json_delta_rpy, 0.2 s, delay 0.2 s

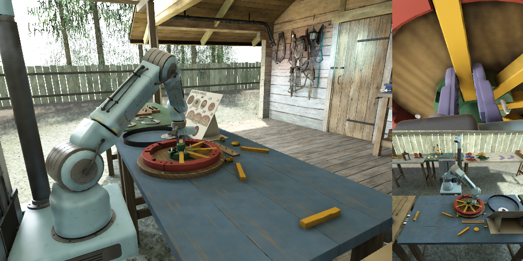R 500 360 53, 0 0 -100, 93 -37 1, 17. Base. Camera 96 -670 413, 42 87 -25, 90 -44 -3

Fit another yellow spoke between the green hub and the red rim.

{"arm": {"grip": 0.39}}
